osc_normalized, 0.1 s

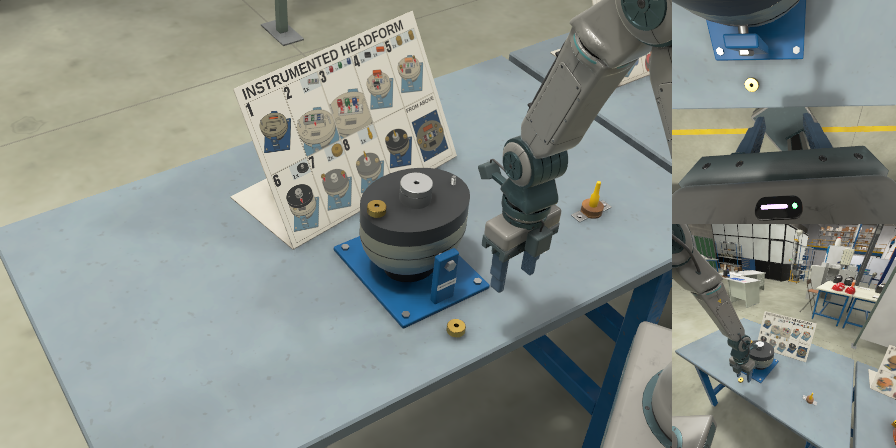R 362 -193 129, 0 -1 -100, -49 -87 1, 54. Base. Camera 201 786 1079, 32 -68 -66, -90 -43 1

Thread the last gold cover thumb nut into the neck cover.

[0.038, 0.018, -0.049, 0.000, 0.001, 0.313, 0.02, 0.000, 0.000, 0.000]
